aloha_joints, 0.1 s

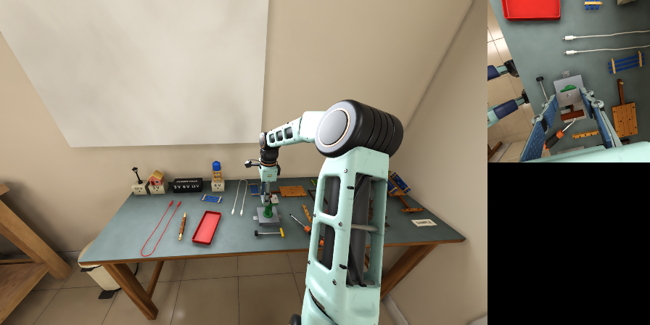R joints 33 33 34 93 -20 60 -77, 545 -80 145, 1 1 -100, 99 -12 1, 53. Torso joints 307. Base. Camera 9 119 667, 84 -16 -51, -18 -98 0
[0.584, 0.570, 0.590, 1.621, -0.346, 1.049, -1.345, 0.38, 0.307, 0.000, 0.000, 0.000]

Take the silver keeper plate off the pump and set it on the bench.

[0.576, 0.567, 0.587, 1.617, -0.350, 1.058, -1.340, 0.32, 0.307, 0.000, 0.000, 0.000]
